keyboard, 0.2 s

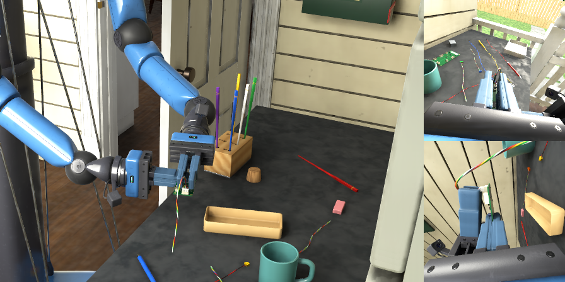R -29 648 1171, 99 2 -11, -1 100 2, 1. L -21 623 1121, -10 29 -95, -99 0 10, 13. Base. Camera 799, 2 43 90, 100 -5 0

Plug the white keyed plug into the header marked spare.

R> x1 L> f2 i1 x10
